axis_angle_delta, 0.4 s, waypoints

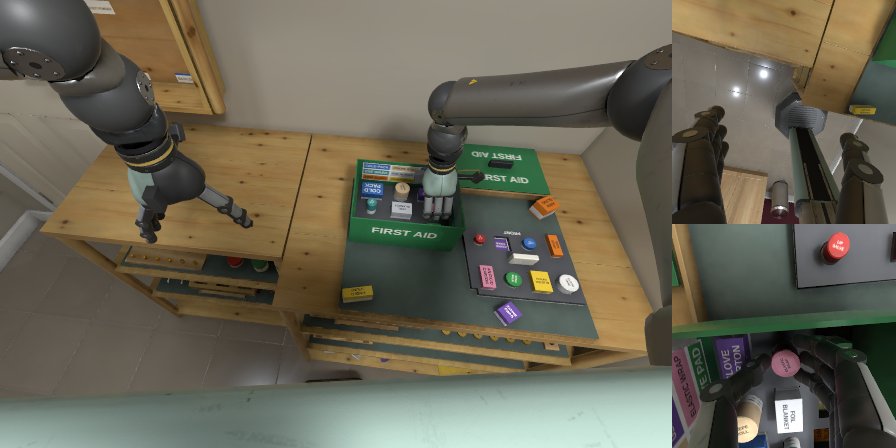R 585 -284 914, -7 -14 -99, -99 16 5, 31, tips 0 -24 146, 23 18 146, 0 25 148, -23 18 146. L 408 210 1142, 0 0 -100, 0 -100 0, 126, tips 0 76 145, 23 -74 147, 0 -74 147, -23 -74 147. Base. Camera 126 -3 1550, 55 -3 -83, -5 -100 0

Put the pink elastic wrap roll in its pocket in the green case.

right position: 0.1 0.0 0.3; gripper: 4.2; thumb: 0.0 -0.7 0.0; index: 0.0 0.9 0.1; middle: 0.0 0.5 -0.1; ring: 0.0 1.0 0.1
left position: 0.0 0.0 0.0
base: 0.0 0.0 0.0
